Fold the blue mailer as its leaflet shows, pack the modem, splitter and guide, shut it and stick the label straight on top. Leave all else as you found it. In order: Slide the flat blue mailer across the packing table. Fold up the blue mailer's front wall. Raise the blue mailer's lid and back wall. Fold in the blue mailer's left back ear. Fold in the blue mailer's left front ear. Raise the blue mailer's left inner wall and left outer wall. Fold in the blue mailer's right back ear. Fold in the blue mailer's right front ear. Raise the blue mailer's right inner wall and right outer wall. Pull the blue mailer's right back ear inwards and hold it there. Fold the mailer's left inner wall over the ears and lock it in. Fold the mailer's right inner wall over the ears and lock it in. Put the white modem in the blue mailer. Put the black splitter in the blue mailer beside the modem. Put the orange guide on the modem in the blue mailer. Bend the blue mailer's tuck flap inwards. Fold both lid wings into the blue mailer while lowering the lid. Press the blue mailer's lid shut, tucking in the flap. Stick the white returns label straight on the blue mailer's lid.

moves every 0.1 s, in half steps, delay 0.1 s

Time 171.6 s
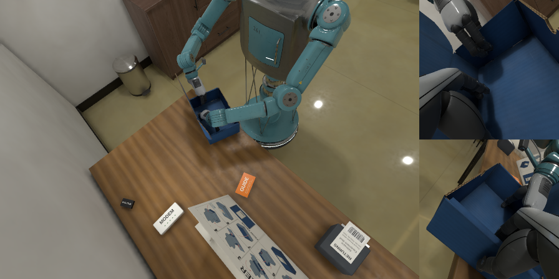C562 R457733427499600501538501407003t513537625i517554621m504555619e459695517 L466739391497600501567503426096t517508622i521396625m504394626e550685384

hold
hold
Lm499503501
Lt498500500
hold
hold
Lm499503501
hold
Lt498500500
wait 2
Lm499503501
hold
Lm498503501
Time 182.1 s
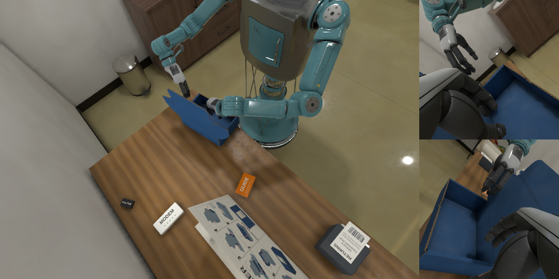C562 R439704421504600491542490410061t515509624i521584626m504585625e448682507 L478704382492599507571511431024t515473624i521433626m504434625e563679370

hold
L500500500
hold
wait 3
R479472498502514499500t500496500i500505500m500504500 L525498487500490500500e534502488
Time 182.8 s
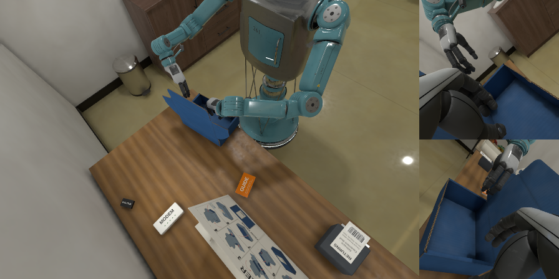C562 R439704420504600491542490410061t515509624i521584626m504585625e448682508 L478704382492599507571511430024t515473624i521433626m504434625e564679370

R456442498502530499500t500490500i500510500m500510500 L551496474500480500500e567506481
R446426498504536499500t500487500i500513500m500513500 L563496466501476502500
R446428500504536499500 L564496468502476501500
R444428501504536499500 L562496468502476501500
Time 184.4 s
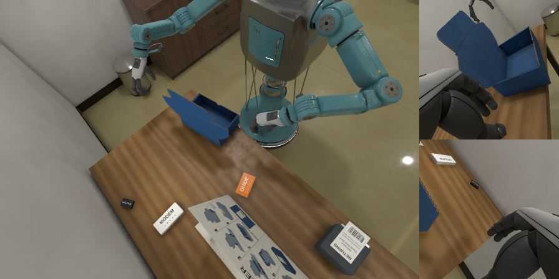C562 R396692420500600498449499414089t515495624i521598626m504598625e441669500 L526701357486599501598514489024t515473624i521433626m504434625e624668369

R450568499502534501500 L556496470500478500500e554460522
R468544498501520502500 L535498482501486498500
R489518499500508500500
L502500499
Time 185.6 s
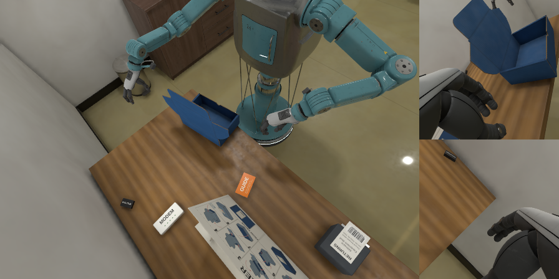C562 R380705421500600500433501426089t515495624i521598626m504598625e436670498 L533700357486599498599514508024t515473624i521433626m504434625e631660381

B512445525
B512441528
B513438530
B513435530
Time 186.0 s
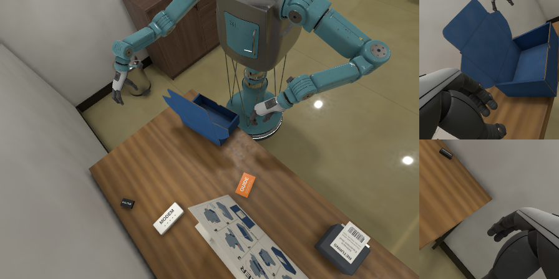C562 R365705421500600501439501420089t515495624i521598626m504598625e415670502 L522700370486599497598514515024t515473624i521433626m504434625e619660401

B514434530
B514436530
B513439529
B511442527
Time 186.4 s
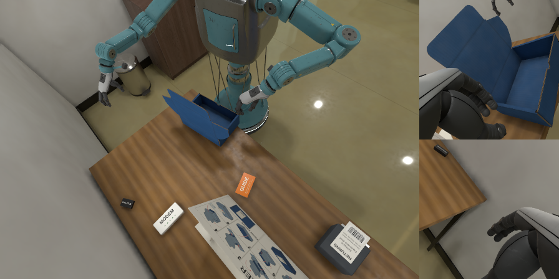C562 R347705420500600500447501415089t515495624i521598626m504598625e390670505 L509700384486599496596514525024t515473624i521433626m504434625e602660423

B510447525
B509454522
B508462518
B506470514
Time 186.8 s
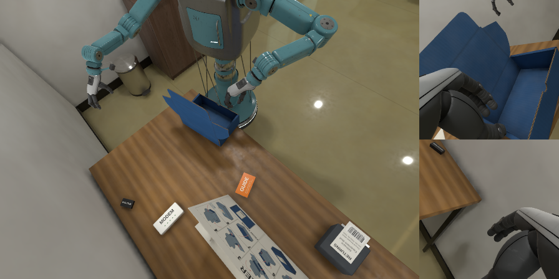C562 R334705418500600500454501411089t515495624i521598626m504598625e369670506 L497700394487599495594514532024t515473624i521433626m504434625e587660441

B504479510
B502488505
B501495503
B503496507
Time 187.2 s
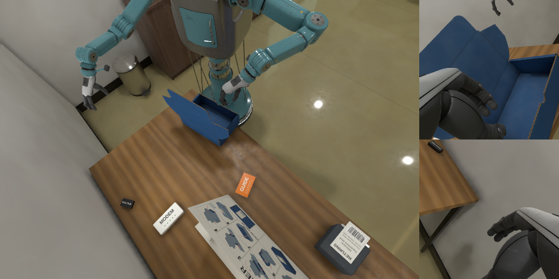C562 R329705417500600500456501410089t515495624i521598626m504598625e360670506 L493700397487599494593514534024t515473624i521433626m504434625e581660448

B506490514
B510482522
L496500501 B513476530
B516471538
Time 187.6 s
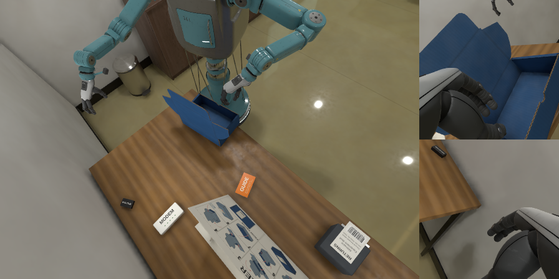C562 R329705409500600500461500408089t515495624i521598626m504598625e356670501 L494700398487599494591514539024t515473624i521433626m504434625e579660452

B519466545
B523461551
B526456556
B528452562
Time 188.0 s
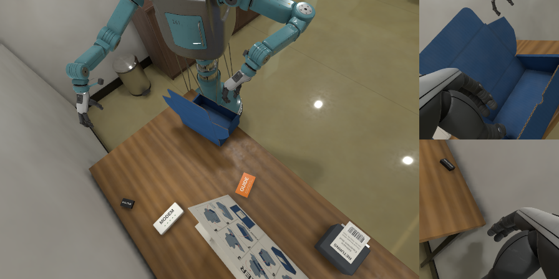C562 R330705389500600501474501403089t515495624i521598626m504598625e345670485 L495700402488599492585514551024t515473624i521433626m504434625e572660467

B530450567
B533447571
B535444574
B536442577
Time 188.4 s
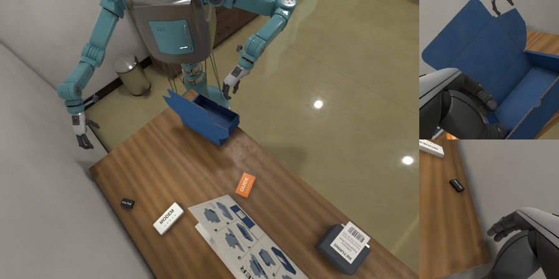C562 R336705360500600501495501400089t515495624i521598626m504598625e331670458 L495700407490599490572514568024t515473624i521433626m504434625e557660486

B537441579
B537441580
B537440581
B537440580
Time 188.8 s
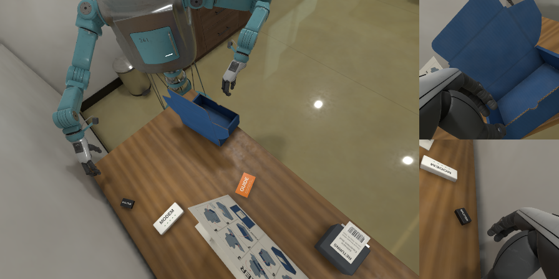C562 R351705328500600501520501402089t515495624i521598626m504598625e322670423 L494700413493599487553514583024t515473624i521433626m504434625e535660504

B537441578
B536443576
B534445574
B532448570
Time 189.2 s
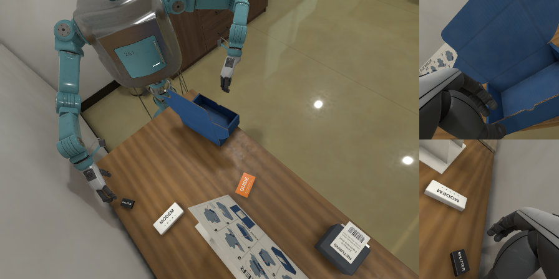C562 R373705302500600501543501410089t515495624i521598626m504598625e322670386 L491700418496599486532514594024t515473624i521433626m504434625e509660517

B530451566
B527454561
B525458555
B522463549
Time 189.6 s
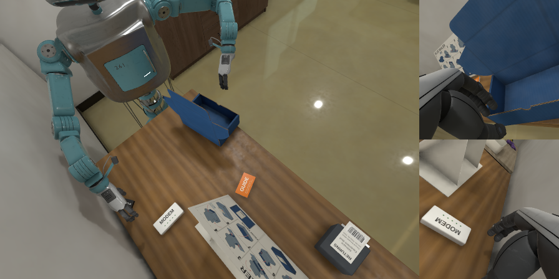C562 R395705285500600501560501420089t515495624i521598626m504598625e329670356 L488700422499599486512514598024t515473624i521433626m504434625e485660522

B519468543
B515473536
B512479528
B508484520
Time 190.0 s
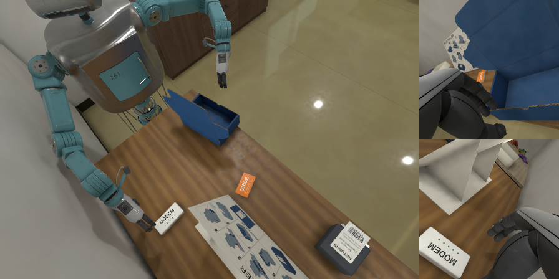C562 R411705276500600501569501428089t515495624i521598626m504598625e337670337 L486700424501599486500514599024t515473624i521433626m504434625e469660523

B505490512
hold
hold
hold
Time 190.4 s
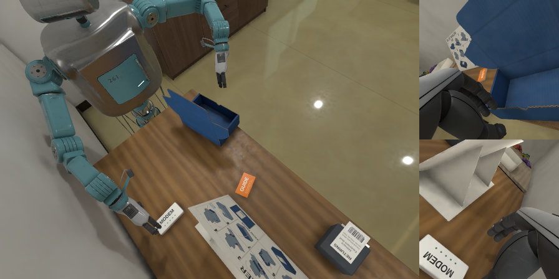C562 R415705274500600500571501430089t515495624i521598626m504598625e340670332 L485700424501599486497514599024t515473624i521433626m504434625e464660523

hold
hold
hold
hold
R513530503500498500500
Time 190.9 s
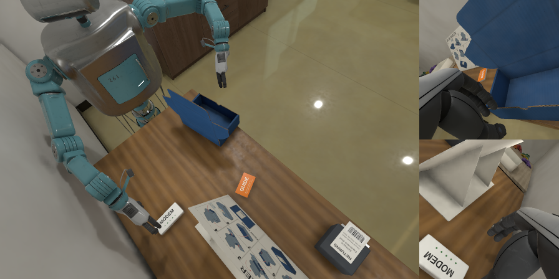C562 R415705274500600500571501430089t515495624i521598626m504598625e340670332 L485700424501599486497514599024t515473624i521433626m504434625e464660523

R526560503500496500500
R531574506500496500500
R528566505498496499500
R518542503
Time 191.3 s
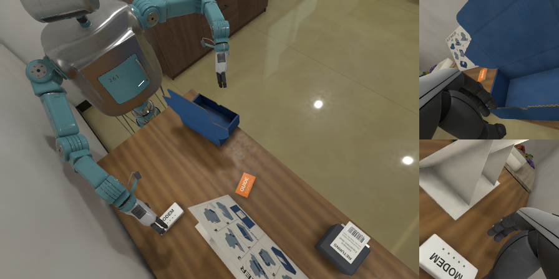C562 R419715275500600501573501431089t515495624i521598626m504598625e344672334 L485700424501599486497514599024t515473624i521433626m504434625e464660523

hold
R500500500500500500500
hold
R501504502t500505500i500498500m500497500
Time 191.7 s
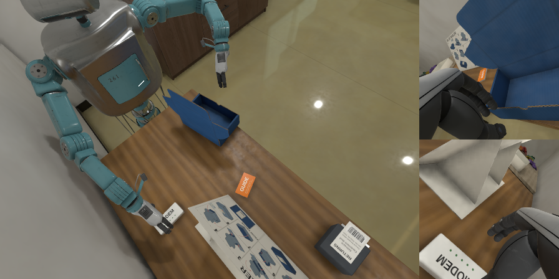C562 R421720276500600500574500432089t515495624i521598626m504598625e346673336 L485700424501599486497514599024t515473624i521433626m504434625e464660523

R504530507t500507500i500496500m500495500
R503558512500502500500t500506500m500495500
R503568512t500506500i500496499m500495500
R503562510500502500500t500506500i500496500m500495500
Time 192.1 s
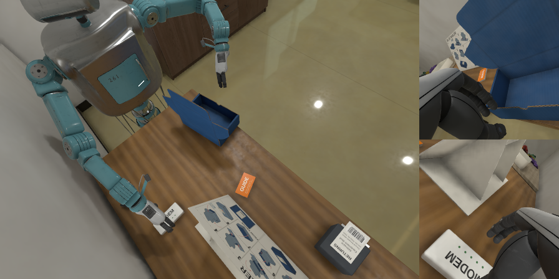C562 R422728277500600500573500432077t515502624i521594626m504594625e347675337 L485700424501599486497514599024t515473624i521433626m504434625e464660523

R502552506t500506500i500496500m500495500
R501542502t500506500i500494500m500495500
R500524500t500505500m500495500
R500508500t500505500i500495500m500495500
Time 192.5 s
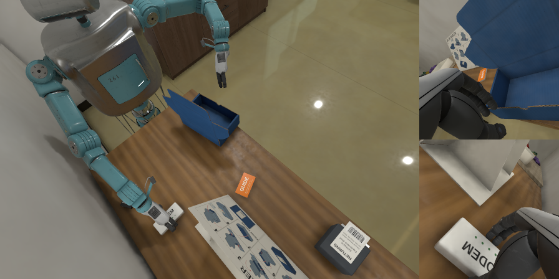C562 R422739278500600500573500431064t515509624i521588625m504587625e350677340 L485700424501599486497514599024t515473624i521433626m504434625e464660523

Rt500505500i500495500m500495500
Rt500499500i500495500m500495500
Ri500495500m500499500
Rt500503500i500499500
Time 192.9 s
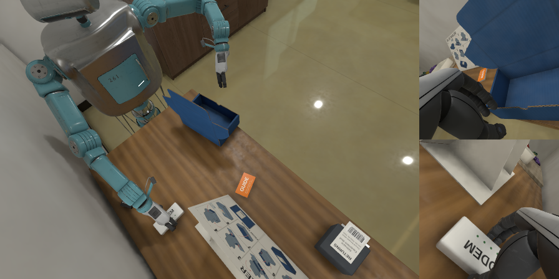C562 R422739278500600500573500431057t515511624i521582625m504582625e351677340 L485700424501599486497514599024t515473624i521433626m504434625e464660523

Rt500512500i500497500m500498500
Rt501518498i500493499m500496499
Ri500491499m500495499
Rt501516498i500489499m500493499
hold
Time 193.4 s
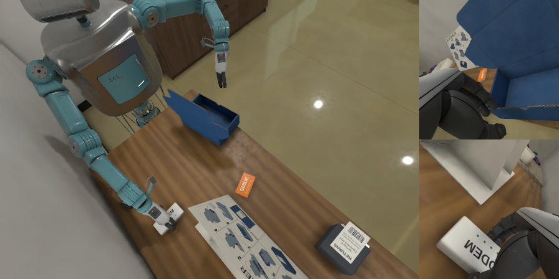C562 R422739278500600500573500431053t516514624i521582625m504582625e351677340 L485700424501599486497514599024t515473624i521433626m504434625e464660523

hold
R501468502
R502436506
R507416517500496500500
R513414534500494500500
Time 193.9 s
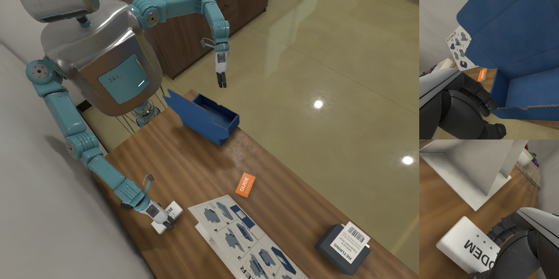C562 R422730279500600500573500432053t516514624i521582625m504582625e348677339 L485700424501599486497514599024t515473624i521433626m504434625e464660523

R522412550500492500500
R525414560500490500500
R526412565500488500500e497486490
R527412567502486499500
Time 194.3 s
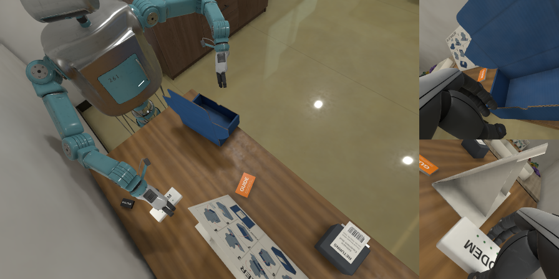C562 R427712290500600499577499436053t516514624i521582625m504582625e345677338 L485700424501599486497514599024t515473624i521433626m504434625e464660523

R526410565502486499500
R527412567502488501500
R526412565501488502500
R526412565500488500500
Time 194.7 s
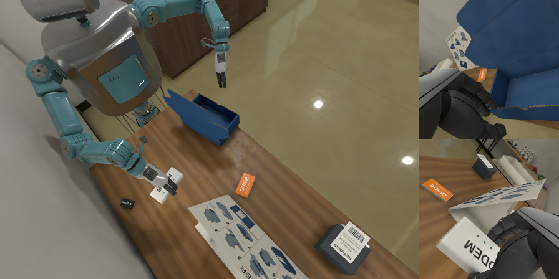C562 R433693304500600500583500444053t516514624i521582625m504582625e347673336 L485700424501599486497514599024t515473624i521433626m504434625e464660523

R526412565500488500500
R526412565502488499500
R526412565500488500500e537448498
R526412565500488500500e528428490
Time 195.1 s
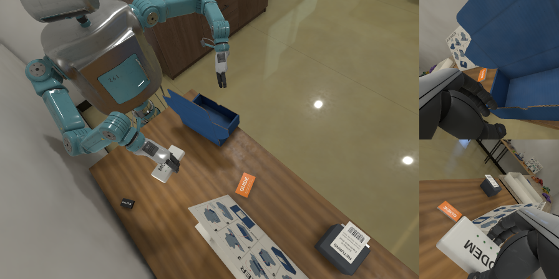C562 R438675318500600500587500451053t516514624i521582625m504582625e355666336 L485700424501599486497514599024t515473624i521433626m504434625e464660523

R526412565500488500500e522414488
R523418562502488499500e518414491
R515448539e511444495
hold
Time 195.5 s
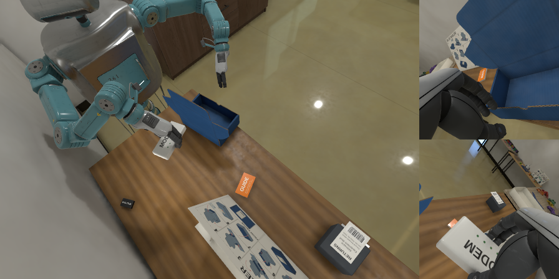C562 R443657331500600500591500459053t516514624i521582625m504582625e360649334 L485700424501599486497514599024t515473624i521433626m504434625e464660523

hold
hold
hold
hold
B499502499
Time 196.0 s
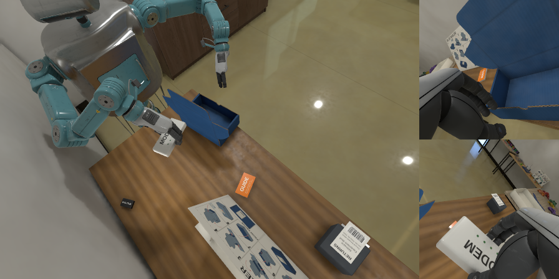C562 R444656331500600500591500459053t516514624i521582625m504582625e360647334 L485700424501599486497514599024t515473624i521433626m504434625e464660523

B496508497
B491516494
B486525491
B481533488
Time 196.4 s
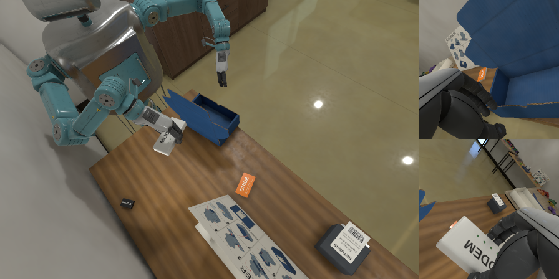C562 R444657334500600500591500458053t516514624i521582625m504582625e360647338 L486700426501599486498514599024t515473624i521433626m504434625e466660526

B478540485
B475546483
B473551481
B470554480
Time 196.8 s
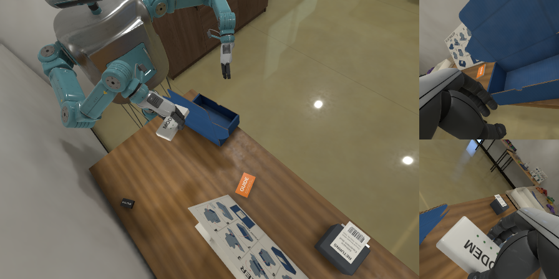C562 R445656348500600500589500454053t516514624i521582625m504582625e362647356 L492700439500599486502514599024t515473624i521433626m504434625e476660539

B469557479
B468559478
B468559478
B469558478
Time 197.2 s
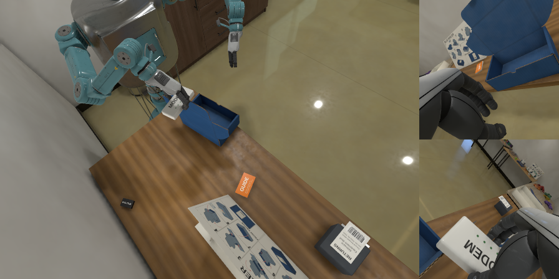C562 R449656370500600500586500448053t516514624i521582625m504582625e366647382 L501700457500599486509514599024t515473624i521433626m504434625e492660557

B470555479
B472551481
B475547483
B478542484
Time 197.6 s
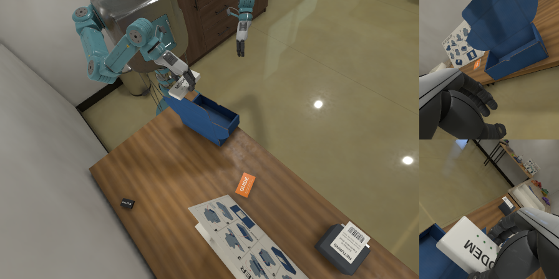C562 R453656390500600500582500443053t516514624i521582625m504582625e371647408 L511700474498599486515514598024t515473624i521433626m504434625e508660575

B481535487
B485527490
B489519493
B494510496
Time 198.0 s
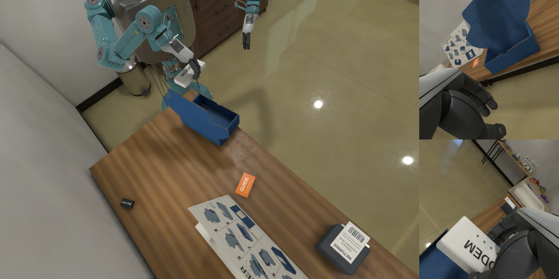C562 R457656403500600500580500440053t516514624i521582625m504582625e376647424 L518700485498599486519514597024t515473624i521433626m504434625e520660585

hold
hold
hold
hold
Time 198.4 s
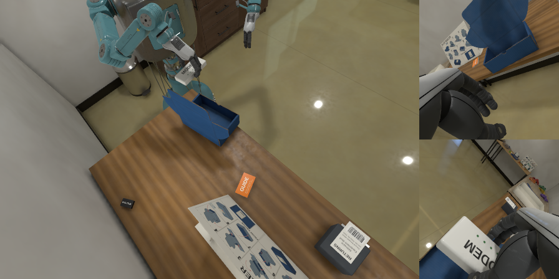C562 R457656405500600500579500439053t516514624i521582625m504582625e377647427 L519700486498599486520514597024t515473624i521433626m504434625e521660587

hold
hold
hold
R489542491
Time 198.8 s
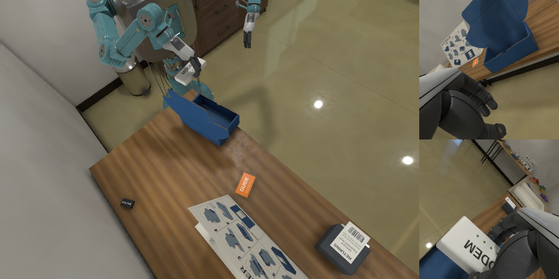C562 R457656405500600500579500439053t516514624i521582625m504582625e377647427 L519700486498599486520514597024t515473624i521433626m504434625e521660587

R481584484500502500500
R484608486
R494606493
R498608501
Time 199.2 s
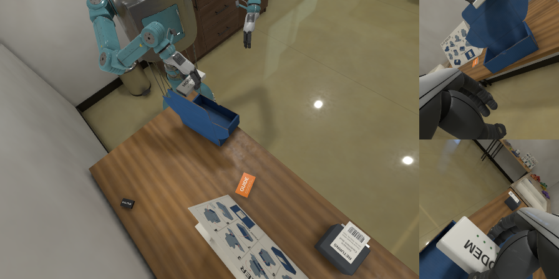C562 R455674402500600500579500438053t516514624i521582625m504582625e372656427 L519700486498599486520514597024t515473624i521433626m504434625e521660587

R501608502
R500608500
R499608498
R500608500e484542519
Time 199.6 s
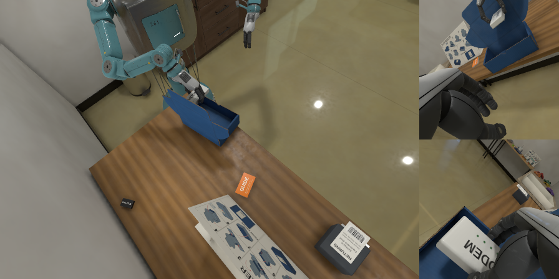C562 R455697402500600500579500438053t516514624i521582625m504582625e368669430 L519700486498599486520514597024t515473624i521433626m504434625e521660587

R500600500
R498562501
hold
R500500500
